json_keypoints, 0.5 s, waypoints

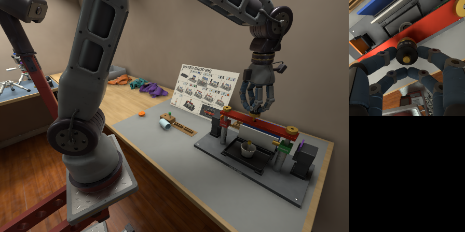R 830 -204 1018, 1 -1 -100, -29 -96 0, 27, tips 18 -21 146, 18 22 146, -18 7 141, -18 -5 141. Base. Camera 355 -488 1291, 42 75 -52, 85 -52 -6
{"arm": {"points": [828.6, -203.0, 1137.9, 836.5, -181.0, 1017.8, 822.6, -226.4, 1018.0], "thumb": [18.5, -21.4, 146.3], "index": [18.4, 22.0, 146.3], "middle": [-18.4, 6.7, 141.4], "ring": [-18.4, -5.2, 140.9]}, "base": [0.0, 0.0, 0.000]}

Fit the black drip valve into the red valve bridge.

{"arm": {"points": [834.5, -205.0, 1129.9, 840.5, -189.5, 1009.9, 830.9, -220.7, 1009.9], "thumb": [18.5, -4.3, 140.0], "index": [18.4, -3.6, 136.0], "middle": [-18.4, -1.2, 137.6], "ring": [-18.4, 1.8, 137.4]}, "base": [-0.2, 0.1, 0.000]}
